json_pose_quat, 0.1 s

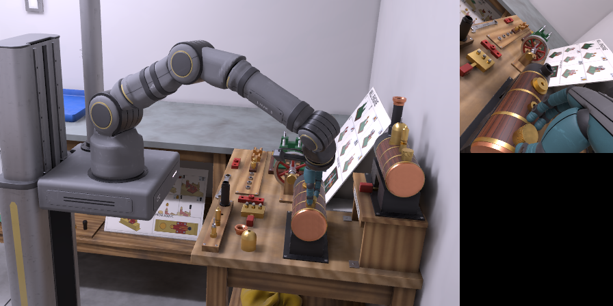R 542 -83 147, 0 1 -100, 14 99 1, 28, tips 13 19 104, 21 59 105, 5 60 105. Base. Camera 505 -1173 636, -13 93 -34, 99 15 4
{"arm": {"position": [0.542, -0.083, 0.147], "rotation": [0.001, -0.072, -0.997, -0.003], "gripper": 0.028, "thumb": [0.013, 0.019, 0.104], "index": [0.021, 0.059, 0.105], "middle": [0.005, 0.060, 0.105]}, "base": [0.000, 0.000, 0.000]}

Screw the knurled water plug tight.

{"arm": {"rotation": [0.001, -0.074, -0.997, -0.003], "gripper": 0.025, "thumb": [0.013, 0.022, 0.104], "index": [0.020, 0.057, 0.105], "middle": [0.005, 0.057, 0.105]}}
